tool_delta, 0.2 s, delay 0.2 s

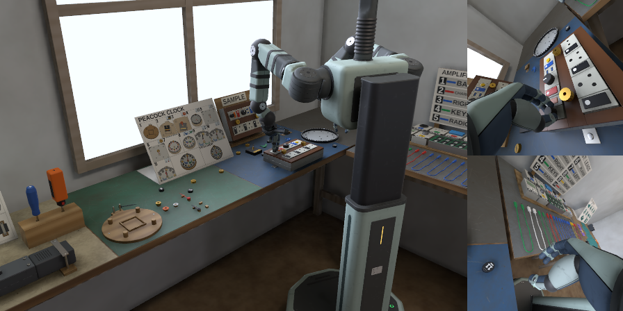R 502 688 1855, -1 100 0, 97 1 -23, 32, tips 13 17 105, 20 62 105, 6 61 105, -8 34 55. L 173 732 1746, -1 100 0, -33 -1 -94, 10, tips 13 -28 104, 20 -50 105, 4 -52 105, -8 -36 47. Base. Camera 800, -1 40 92, 100 2 0

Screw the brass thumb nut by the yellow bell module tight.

R500500500500500500501t500500500i500500501m500500500r500500500 L499501500501501605490t500482493i498510496m500511496r500500500 B500500500
